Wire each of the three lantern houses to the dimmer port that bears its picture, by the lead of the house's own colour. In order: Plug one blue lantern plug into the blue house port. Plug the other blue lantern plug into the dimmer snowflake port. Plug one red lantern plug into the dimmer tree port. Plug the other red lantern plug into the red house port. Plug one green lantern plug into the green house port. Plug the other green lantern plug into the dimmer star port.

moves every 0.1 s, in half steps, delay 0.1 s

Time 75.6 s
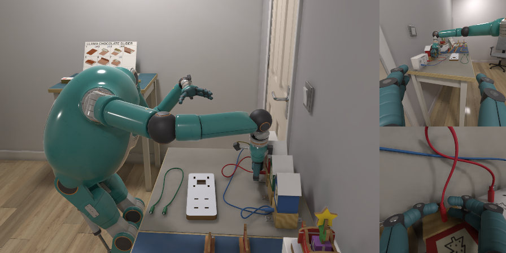C521 R554647517505595529522470593016t500483630i512516630m488517631e477589484 L506617645521507402403512480126t500575645i512426647m488426647e440664699

R449466483498490500500
R428466477498476500500
R424474474498448502500
R430482475498424502500
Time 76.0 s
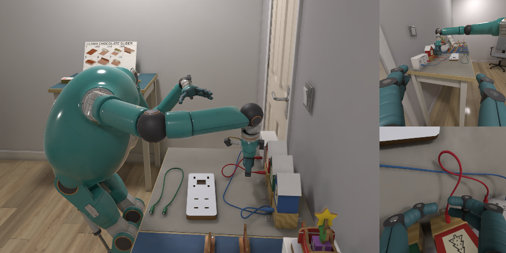C521 R542640513502596528510472595016t500483630i512516630m488517631e467585477 L505617645521507402403512480126t500575645i512426647m488426647e440664699

R440488478496410500500
R446490479496408500500
R450494479496408500500
R454496479498410500500
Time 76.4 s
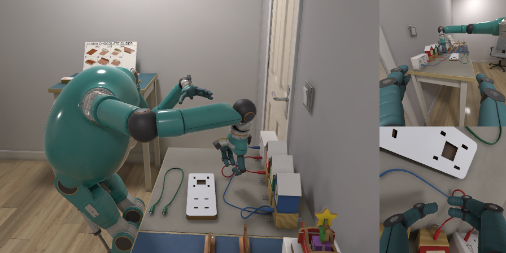C521 R529637508485597522450474582016t500483630i512516630m488517631e464584475 L505617645521507402403512480126t500575645i512426647m488426647e440664699

R456496482498410498500
R456496482498408498500e481486490
R458498482498410498500
R460498482498408498500
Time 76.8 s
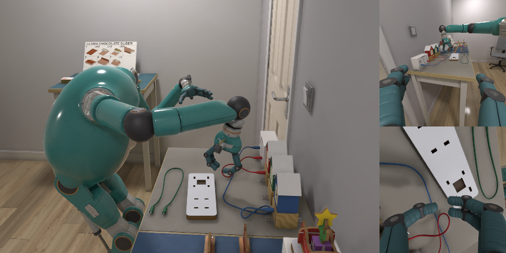C521 R519637503477597507409476533016t500483630i512516630m488517631e461581473 L505617645521507402403512480126t500575645i512426647m488426647e440665699

R460498482500408496500
R460498482500410496500
R458498482500410498500
R459500484500410498500
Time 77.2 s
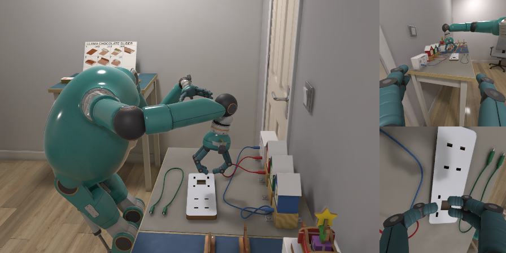C521 R510636499480598492407479469016t500483630i512516630m488517631e453579470 L505617645521507402403512480126t500575645i512426647m488426647e440665699

R459500484502408498500
R460500482502410498500
R458502480504410498500
R458502480504410500500
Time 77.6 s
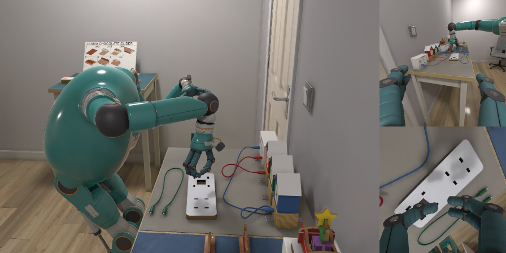C521 R502636495491598483447481417016t500483630i512516630m488517631e440574466 L505617645521507402403512480126t500575645i512426647m488426647e440665699

R458502480504408500500
R458502478504408500500
R456504478502408500500
R454506477502410500500e416460512
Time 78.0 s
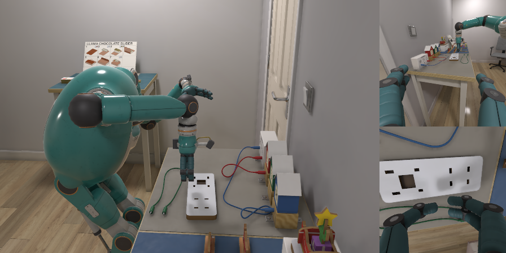C521 R493637490503599483511483402016t500483630i512516630m488517631e423565467 L505617645521507402403512480126t500575645i512426647m488426647e440665699

R452508475504410502500e416466516
R452508473504408502500e420470520
R446512473502408504500e423474525
R445514470502410502500e429478527
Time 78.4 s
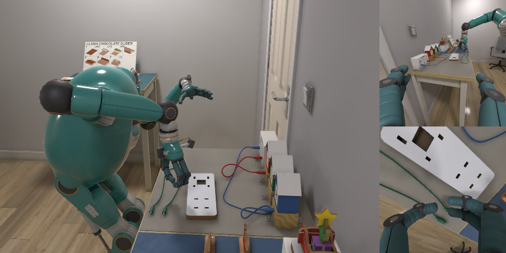C521 R483639485511599490570485430016t500483630i512516630m488517631e405558471 L505617645521507402403512480126t500575645i512426647m488426647e440665699

R443524468502416502500e435484526
R443530470500428502500e448490521
R452532477500454502500
R466526483500482502500
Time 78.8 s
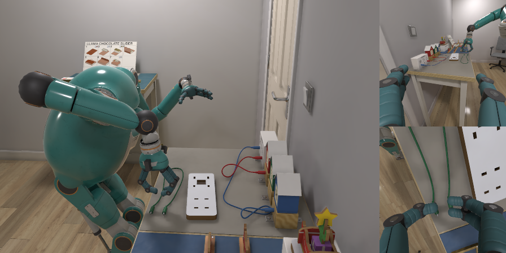C521 R470644478513599498597487479016t500483630i512516630m488517631e394555475 L505617645521507402403513480126t500575645i512426647m488426647e440664699

R483516490
hold
hold
hold
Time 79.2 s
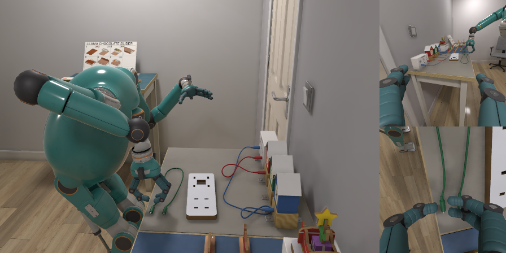C521 R467647477512599498598488482016t500483630i512516630m488517631e393555476 L505617645521507402403512480126t500575645i512426647m488426647e440664699

R502514500500494502500
R502530500500488504500
R502532500500490504500
R502526502
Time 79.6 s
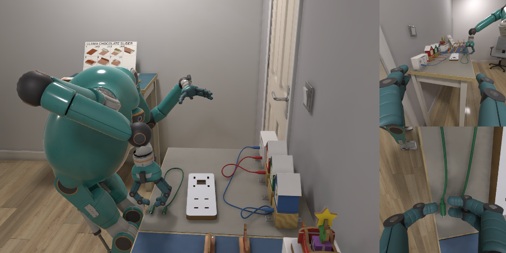C521 R468652477510599499599490488016t500483630i512516630m488517631e396556474 L506617645521507402403512480126t500575645i512426647m488426647e440664699

R500514500
hold
hold
Rt500504500i500496500m500496500
